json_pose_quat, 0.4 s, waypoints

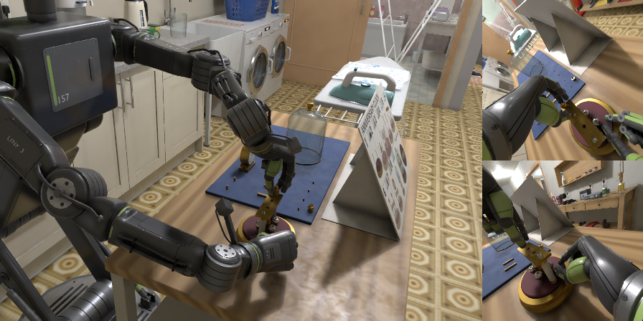R 636 -12 43, -25 80 -54, 88 42 21, 0, tips 18 38 123, 16 57 126, 6 44 75, -10 40 66, -21 39 59. L 601 65 117, 1 -1 -100, -31 -95 0, 19, tips 15 -30 124, 24 -64 125, 7 -64 125, -9 -40 66, -21 -39 60. Base. Camera 814 -677 596, -34 81 -47, 91 41 6
{"right": {"position": [0.636, -0.012, 0.043], "rotation": [0.350, -0.426, -0.766, -0.331], "gripper": 0.000, "thumb": [0.018, 0.038, 0.123], "index": [0.016, 0.057, 0.126], "middle": [0.006, 0.044, 0.075], "ring": [-0.010, 0.040, 0.066], "little": [-0.021, 0.039, 0.059]}, "left": {"position": [0.601, 0.065, 0.117], "rotation": [0.003, 0.988, -0.155, 0.004], "gripper": 0.019, "thumb": [0.015, -0.030, 0.124], "index": [0.024, -0.064, 0.125], "middle": [0.007, -0.064, 0.125], "ring": [-0.009, -0.040, 0.066], "little": [-0.021, -0.039, 0.060]}, "base": [0.000, 0.000, 0.000]}

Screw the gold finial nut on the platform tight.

{"right": {"position": [0.633, -0.014, 0.031], "rotation": [0.347, -0.429, -0.768, -0.324], "gripper": 0.010, "thumb": [-0.001, 0.025, 0.124], "ring": [-0.010, 0.041, 0.066]}, "left": {"position": [0.601, 0.064, 0.116], "rotation": [0.002, 0.988, -0.155, 0.003], "gripper": 0.009, "thumb": [0.015, -0.034, 0.124], "index": [0.024, -0.056, 0.125], "middle": [0.007, -0.060, 0.125]}}
